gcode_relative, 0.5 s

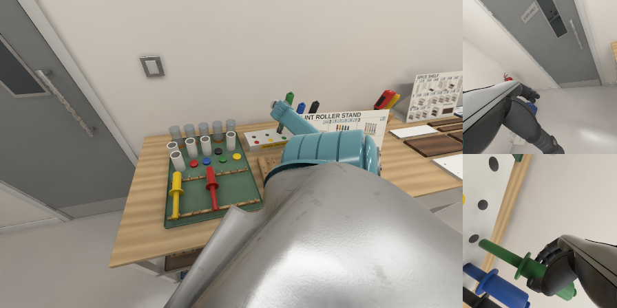R 221 -832 213, -37 -85 -38, 92 -40 -1, 30, tips 15 24 124, 21 69 125, 4 69 126. L 458 334 529, 0 0 -100, -100 0 0, 96, tips 15 12 123, 21 -106 124, 4 -106 125. Base. Head -58 46. Camera 78 -69 618, 37 -59 -72, -85 -53 0

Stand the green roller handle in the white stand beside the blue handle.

T1 G91 G1 X-0.2 Y-1.4 Z-2.6 A-0.2 B0.0 C-0.5 S15.2
